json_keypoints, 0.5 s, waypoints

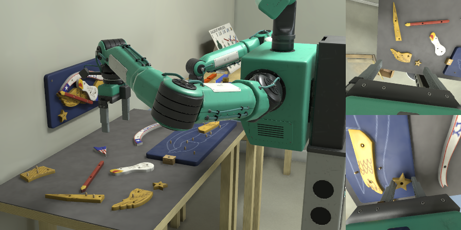R 476 -334 51, 0 0 -100, 100 -2 0, 42. L 448 409 249, 0 0 -100, 0 -100 0, 110. Base. Camera -252 1619 715, 37 -88 -31, -92 -39 0
{"right": {"points": [476.0, -334.0, 171.2, 444.6, -333.1, 51.3, 507.0, -334.1, 51.2]}, "left": {"points": [448.6, 409.0, 368.8, 448.4, 343.9, 248.9, 448.4, 473.9, 248.7]}, "base": [0.0, 0.0, 0.000]}

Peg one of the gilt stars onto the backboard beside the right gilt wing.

{"right": {"points": [474.7, -334.6, 158.3, 448.0, -333.5, 38.4, 501.0, -335.0, 38.3]}, "left": {"points": [448.6, 409.1, 368.7, 448.3, 344.0, 248.8, 448.3, 474.0, 248.7]}, "base": [-0.1, 0.2, 0.000]}
